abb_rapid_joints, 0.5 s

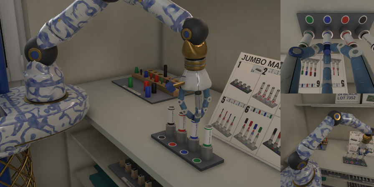R joints 42 45 -31 77 29 64 -137, 349 -481 125, 9 1 -100, 52 85 5, 16, tips 0 -17 146, 14 8 146, -13 7 146. Torso joints 490. Base. Camera -291 -1138 522, 53 78 -34, 83 -56 -1
MoveAbsJ [42.5,45.1,-30.9,76.9,29.4,63.7,-137.0], vmax, fine, tool0;
g_MoveTo 15.6;
Set_thumb [0.0,-16.7,146.0];
Set_index [13.6,8.0,146.1];
Set_middle [-13.1,7.2,146.1];
Set_torso [489.8];
Set_base [0.0,0.0,0.0];

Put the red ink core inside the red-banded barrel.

MoveAbsJ [33.8,40.0,-31.2,81.8,26.8,63.0,-129.0], vmax, fine, tool0;
g_MoveTo 34.2;
Set_thumb [0.0,-25.2,146.4];
Set_index [22.0,12.3,146.9];
Set_middle [-21.5,12.4,146.5];
Set_base [0.2,-0.1,0.0];
